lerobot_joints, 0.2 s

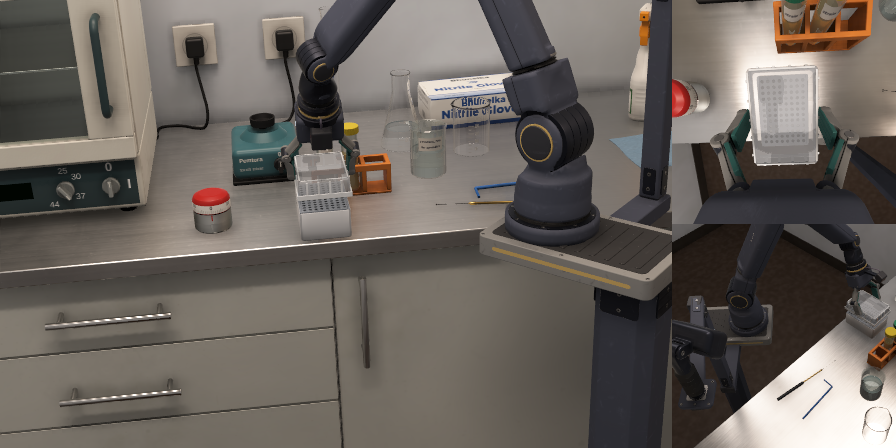R joints 5 22 27 121 -52 41 -75, 505 39 96, 29 -29 -91, -71 -70 0, 82. Camera -578 1256 749, 60 -69 -42, -77 -64 -6
{"j1.pos": 5.0, "j2.pos": 21.6, "j3.pos": 26.8, "j4.pos": 120.7, "j5.pos": -52.2, "j6.pos": 41.4, "j7.pos": -74.6, "grip.pos": 86}

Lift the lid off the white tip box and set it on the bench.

{"j1.pos": 7.7, "j2.pos": 18.4, "j3.pos": 26.6, "j4.pos": 124.2, "j5.pos": -51.4, "j6.pos": 39.2, "j7.pos": -76.7, "grip.pos": 83}
